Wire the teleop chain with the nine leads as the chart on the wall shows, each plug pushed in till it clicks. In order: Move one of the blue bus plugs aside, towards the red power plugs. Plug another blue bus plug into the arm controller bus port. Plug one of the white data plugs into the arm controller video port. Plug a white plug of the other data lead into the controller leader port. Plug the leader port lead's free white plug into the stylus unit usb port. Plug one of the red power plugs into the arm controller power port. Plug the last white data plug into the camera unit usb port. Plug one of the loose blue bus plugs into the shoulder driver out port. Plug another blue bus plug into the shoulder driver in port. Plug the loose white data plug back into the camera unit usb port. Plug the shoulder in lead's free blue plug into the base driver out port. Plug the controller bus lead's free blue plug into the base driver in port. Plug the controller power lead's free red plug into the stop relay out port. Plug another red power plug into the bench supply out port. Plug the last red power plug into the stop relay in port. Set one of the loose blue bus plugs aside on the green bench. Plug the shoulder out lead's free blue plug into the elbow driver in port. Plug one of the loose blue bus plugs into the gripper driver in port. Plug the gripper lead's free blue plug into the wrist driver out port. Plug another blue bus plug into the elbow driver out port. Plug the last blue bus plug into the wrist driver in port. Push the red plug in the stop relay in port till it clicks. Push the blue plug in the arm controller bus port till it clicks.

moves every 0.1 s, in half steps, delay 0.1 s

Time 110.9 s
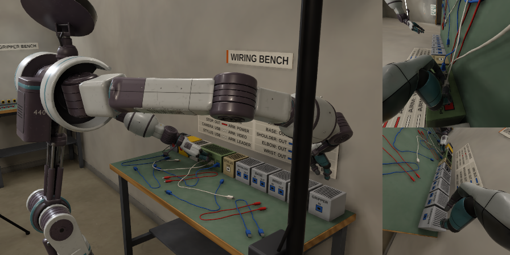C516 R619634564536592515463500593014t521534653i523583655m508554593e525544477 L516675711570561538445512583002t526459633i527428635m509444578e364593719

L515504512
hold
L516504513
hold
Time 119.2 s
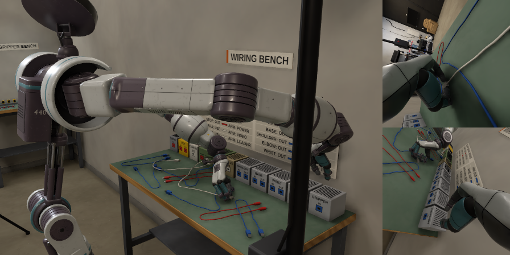C516 R619634564536592515463500593014t521534653i523583655m508554593e525544477 L540684614551583478537502593009t524463633i526421635m508446593e437579686

hold
L500502500
L500504500
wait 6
Lt500497500i500503500
Lt500496500i500504500
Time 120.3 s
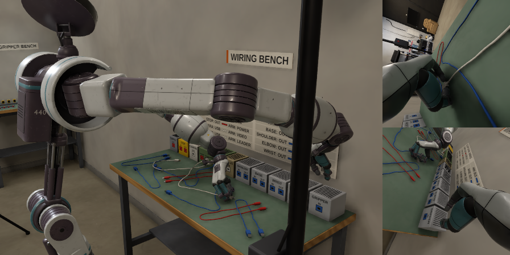C516 R619634564536592515463500593014t521534653i523583655m508554593e525544477 L540685614551583478537502593009t524463633i526421635m508446593e437579685

hold
L499502503t500497500i501504500
Li501504500
Lt500498500i501504500
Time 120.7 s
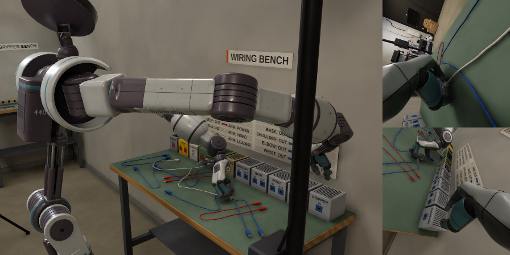C516 R619634564536592515463500593014t521534653i523583655m508554593e525544477 L539684614551583478537502593004t524459633i527424635m508446593e437579685

Lt500498499i500503499m500500499
Lt501494496i501507496m500501496
Lt502490494i502510494
Lt501491495i502510495m500500496
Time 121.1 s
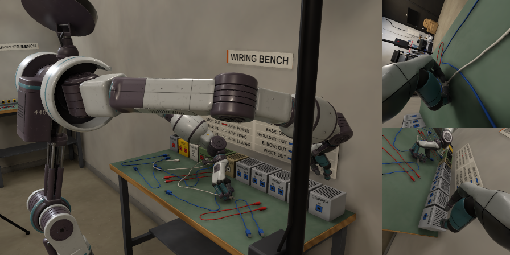C516 R619634564536592515463500593014t521534653i523583655m508554593e525544477 L539685614551583478537502593001t525457632i527425634m508446590e437579686

Lt501490496i502511495m500500496
Lm500500496
Lm500500496
Lm500500496
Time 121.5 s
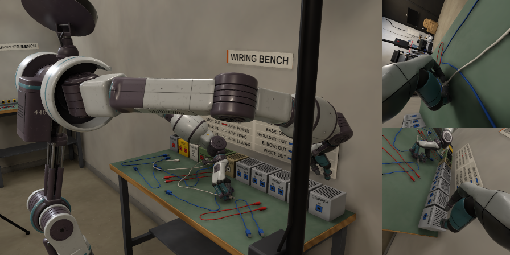C516 R619634564536592515463500593014t521534653i523583655m508554593e525544477 L539685614551583478537502593001t525457632i527425634m508446585e437579686

hold
Lm501500496
hold
hold
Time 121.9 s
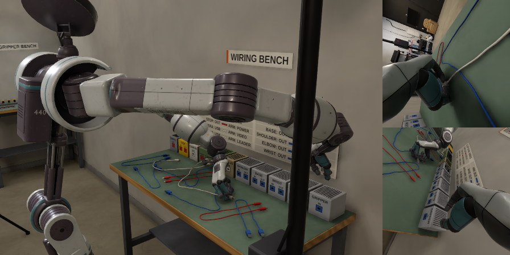C516 R619634564536592515463500593014t521534653i523583655m508554593e525544477 L539685614551583478537502593001t525457632i527425634m509446581e437579686

L500498500m500498499
L500494500
L501488502t501492497i502510496
L500480500t500496499i501506498m500500499
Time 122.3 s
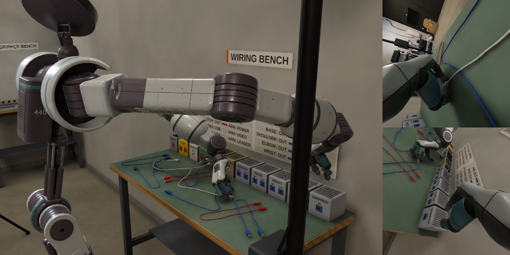C516 R619634564535592515463500593014t521534653i523583655m508554593e525544477 L539684615551583478537502593002t525457632i527426635m509444579e437579686

L500474500t500497499i500505498
L501472497
L502476499
L499482498
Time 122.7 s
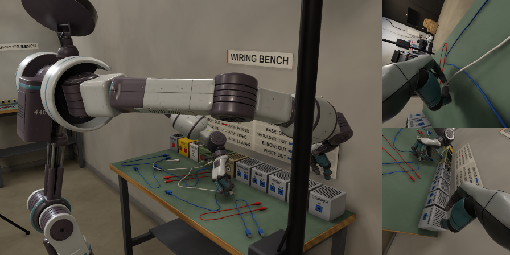C516 R619634564536592515463500593014t521534653i523583655m508554593e525544477 L540679614551583478537502593002t524458632i527426635m509444578e437575687

L500488500
hold
hold
L500500500
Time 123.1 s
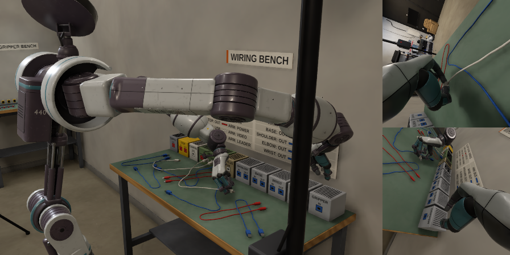C516 R619634564536592515463500593014t521534653i523583655m508554593e525544477 L540677614551583478537502593002t524458632i527426635m509444578e437573688

hold
L498492508500498500500
L495480525500494500500
L492470542500484500500
L487470555500470500500
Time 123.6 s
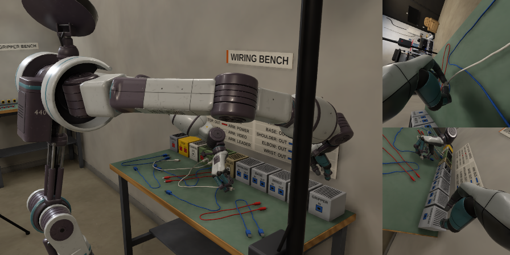C516 R619634564535592515463500593014t521534653i523583655m508554593e525544477 L539674618552583480534502594002t524458632i527426635m509444578e435572690

L485474561500456500500
L483478564500444500500i501505497
L484480566498438501500t501494498i501506497
L486482568498434501500t501493497i502507496
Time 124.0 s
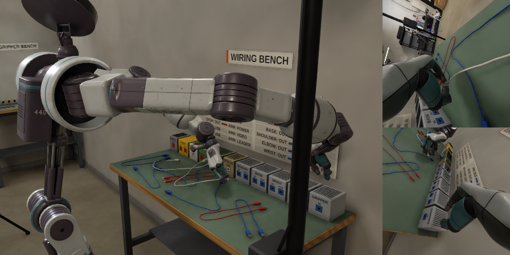C516 R619634564536592515463500593014t521534653i523583655m508554593e525544477 L536669631556583498501501600002t524458632i527426635m509444578e427562699

L486484575501434502500t501492497i502509496
L486486582501436502500t501491497i502510495
L485488595503442501500t501490496i501511494
L485494602503450501500
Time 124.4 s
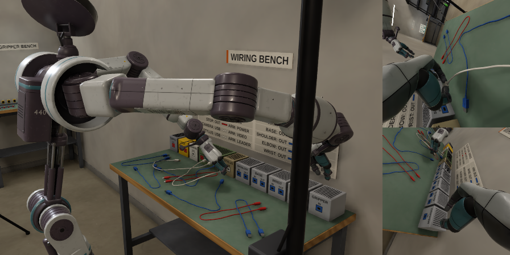C516 R619634564536592515463500593014t521534653i523583655m508554593e525544477 L533666648550584522457502590002t525457632i527426635m509444578e425544702

L491498600500462500500t501489496i502512494
L500504589500474500500
L510510568501484502500t501490497i502511495
L522508543503492501500t501494498i502507496
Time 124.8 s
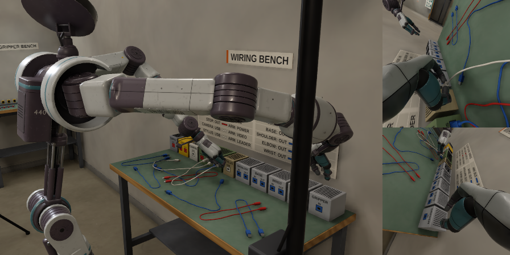C516 R619634564536592515463500593014t521534653i523583655m508554593e525544477 L531666668543584534436502577002t524457633i527426635m509444578e421538705

L522506521t501495498
Li501506497
L502498503500498500500t500496498
hold
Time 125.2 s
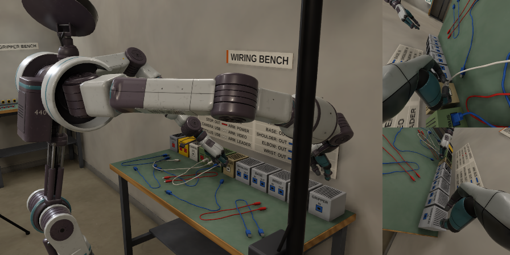C516 R619634564535592515463500593014t521534653i523583655m508554593e525544477 L534667672542584535435501576002t525458633i527426635m509444578e422539704

hold
hold
L502502499
hold
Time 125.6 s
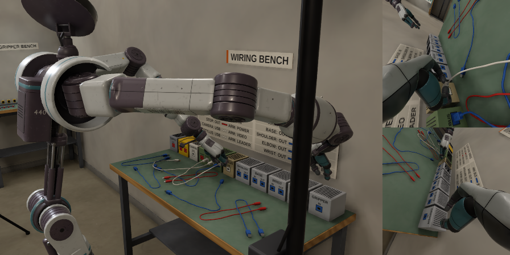C516 R619634564536592515463500593014t521534653i523583655m508554593e525544477 L534667672542584535434501575002t524458633i527426635m509444578e422539704

L504512499500502500500
L506524501499504498500
L508534502499506498500t501495499
L512536507501506497500
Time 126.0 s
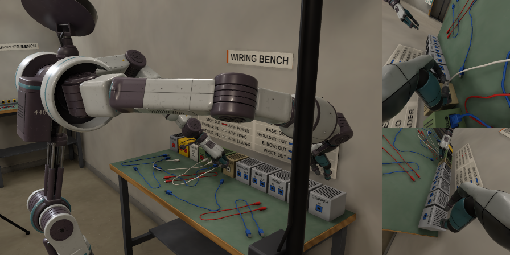C516 R619634564535592515463500593014t521534653i523583655m508554593e525544477 L535670672543584534435502576002t524458633i527426635m509444578e422542704

L516526506
L512520507499502498500t501494498i501507497
L509506503t501495498i501506497
hold
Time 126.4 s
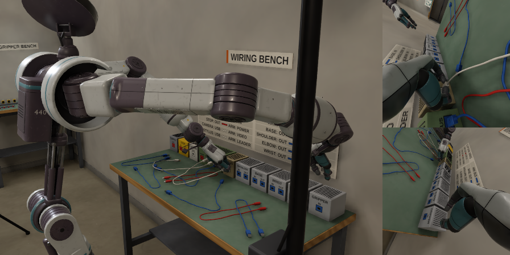C516 R619634564536592515463500593014t521534653i523583655m508554593e525544477 L538675673545583533437503578002t525458633i527426635m509444578e421551705

L500500500
Lt500495498
hold
hold
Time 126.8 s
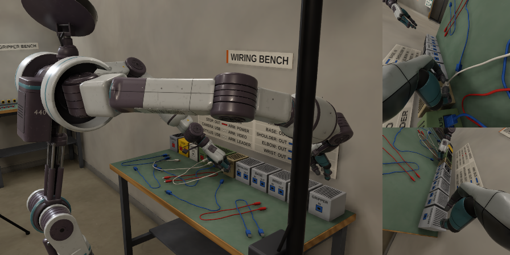C516 R619634564536592515463500593014t521534653i523583655m508554593e525544477 L538675674545583533437503578002t525458633i527426635m509444578e421552705

Lt501493497i502508496m500500501
L503500501502502499500t501490496i502510494
L507500503501504497500
L508500504i502511494
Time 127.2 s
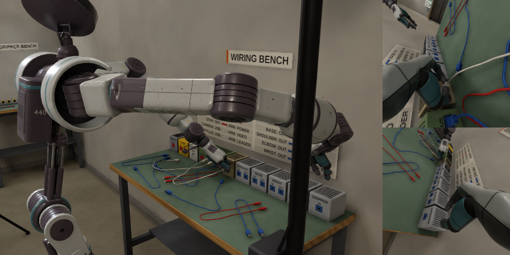C516 R619634564536592515463500593014t521534653i523583655m508554593e525544477 L538675674545583533438503579002t525458633i527426635m509444579e421552705

L506500506
L506498506
L504502502
L504504502t501489496
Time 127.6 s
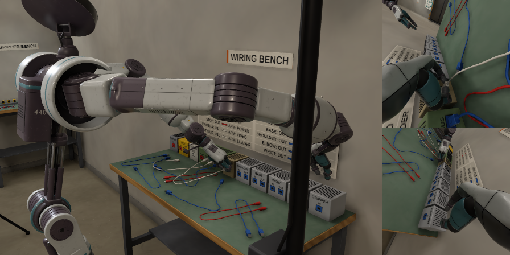C516 R619634564536592515463500593014t521534653i523583655m508554593e525544477 L540675674546583532439503579002t525458633i527427635m509444579e420554706

L504504502t501487494i502514492
L504504502t502484493i503516491
L504504502m500500499
L504502502500502500500
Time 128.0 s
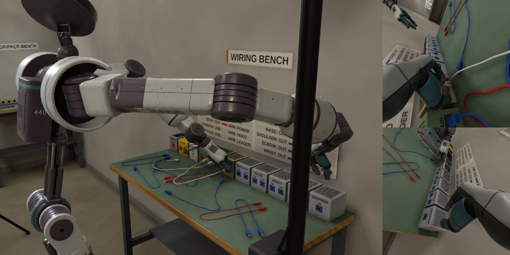C516 R619634564536592515463500593014t521534653i523583655m508554593e525544477 L540675675546582532439503579002t525458633i528427635m509444579e420555706

L504502502500504500500t502482491i501517489
L508502504500506500500t502480490i501519488
L509502503500506500500t503478489i501521487
L511500505500506500500
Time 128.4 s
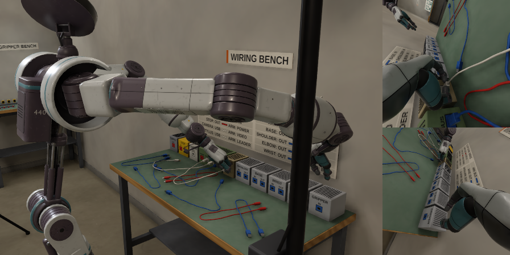C516 R619634564536592515463500593014t521534653i523583655m508554593e525544477 L540675675547583531441503581001t525458633i529427635m509444578e419556706

L513498508500506500500
L514500510500506500500t502477488
L517500510500504500500
L519502511
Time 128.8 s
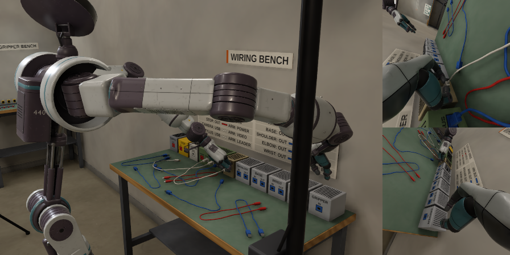C516 R619634564536592515463500593014t521534653i523583655m508554593e525544477 L540675675548583529445503583002t527458633i527427635m509444578e418558707

L522502514500502500500
L525504515
L525504515
hold
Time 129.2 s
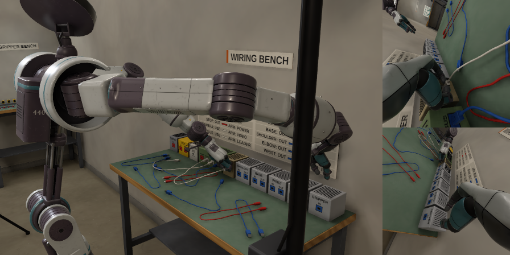C516 R618633563536592515463500593014t521534653i523583655m508554593e525544477 L542675676548583528446503584002t528458633i527427635m509444578e418559707

L516504509
hold
hold
L514504510
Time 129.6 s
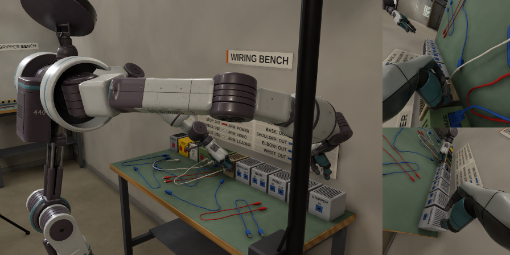C516 R619634564536592515463500593014t521534653i523583655m508554593e525544477 L542675676548583528446503584002t528458633i527428635m509444578e419559706

L515504512
L516504513
L517504515
L517504515
L520504515
L521504517
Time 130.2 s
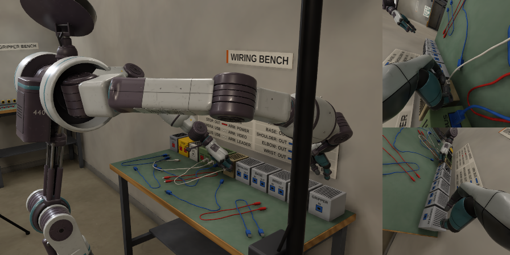C516 R618634563536592515463500593014t521534653i523583655m508554593e525544477 L542675676548583528446503584002t528458633i527428634m509444578e419560706

Lt499477488i504520489
hold
hold
L517504515502500496500
L515506514506500491500
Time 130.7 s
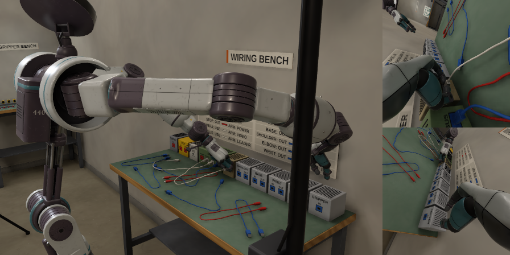C516 R618633563536592515463500593014t521534653i523583655m508554593e525544477 L543675676548583528446503584002t529458633i528428634m509444578e419560706

L513506513508498487500
L510504510510498486500
L508504509512498485500
L508504509512500485500
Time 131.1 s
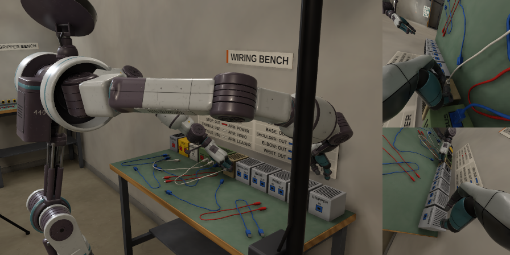C516 R619634564536592515463500593014t521534653i523583655m508554593e525544477 L543675677555577532446503584002t528458633i528427635m509444578e416563708

L508504509510500486500
L512504511
hold
hold
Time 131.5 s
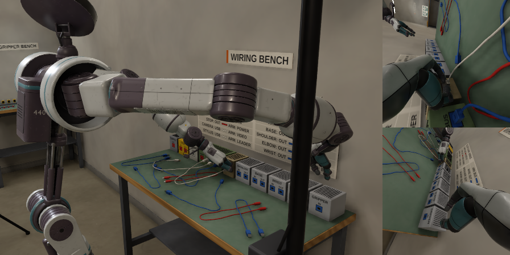C516 R619634564536592515463500593014t521534653i523583655m508554593e525544477 L543675677561570537447502584002t528458633i528427635m509444578e413567709

hold
L508502509
L503502505
L499504503
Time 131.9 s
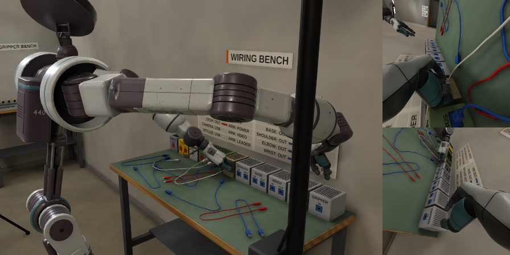C516 R619634564536592515463500593014t521534653i523583655m508554593e525544477 L543675677561570537447502584002t528458633i528427635m509444578e413567709

L497504499
hold
hold
hold
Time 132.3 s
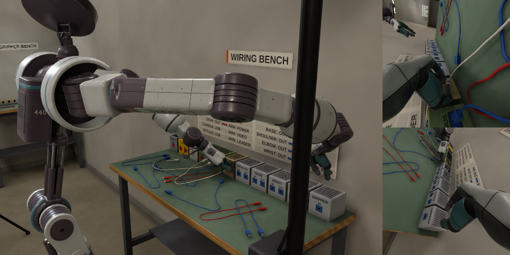C516 R619634564535592515463500593014t521534653i523583655m508554593e525544477 L543675677561570537446502584002t527458634i527427635m509444578e412567709

L497502499
hold
hold
hold
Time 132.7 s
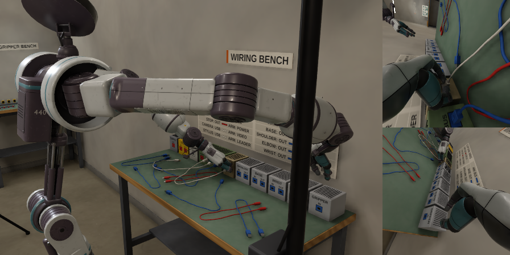C516 R619634564535592515463500593014t521534653i523583655m508554593e525544477 L543675677561570537446502584002t526458634i527427635m509444578e412567710

L499500498t501488494i502511494
Lt501500500i500501500
Lt500501500i500499500
Lt500501500
Lt500501500i500499500
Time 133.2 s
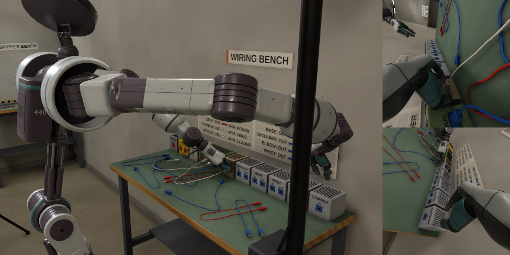C516 R619634564535592515463500593014t521534653i523583655m508554593e525544477 L542675677561570537446502584004t527459634i527426636m509444578e412567710

Lt500501500
Lt500505499i499495499m500500501
Lt499510501i499491499m500501507
Lt499506499m500502509
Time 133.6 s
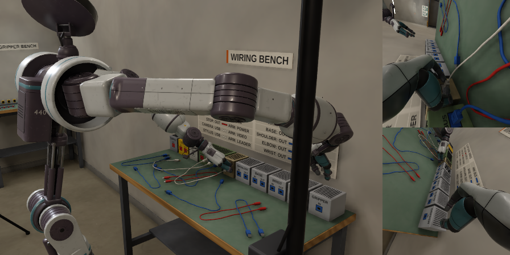C516 R619634564536592515463500593014t521534653i523583655m508554593e525544477 L542676677561570537446502584009t526462633i527422635m509444579e412567710

Lt498502500i499497500m499502509
Lm499500507
Lm500499505
L492492496m500499504
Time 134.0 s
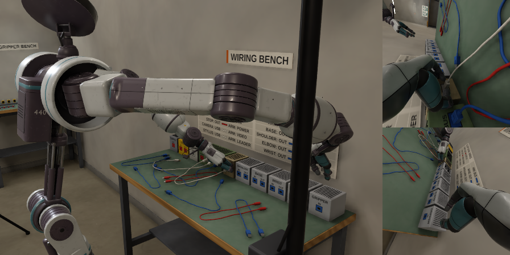C516 R619634564536592515463500593014t521534653i523583655m508554593e525544477 L542675677561570537446502584014t524466634i526417635m508446590e412567710

L482480488e501466504
L471466479500498500500
L460462469498494501500
L449466467498484504500
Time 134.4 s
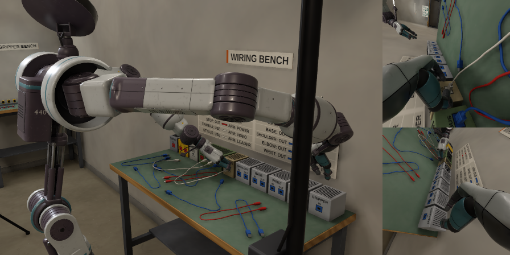C516 R619634564536592515463500593014t521534653i523583655m508554593e525544477 L538670674561570538446502584015t524466634i526417635m508446593e412561711

L443472473496470505500e515424494
L439478478494456506500e509450496
L436490483494446509500e493494504
L434494484494440509500e477534513
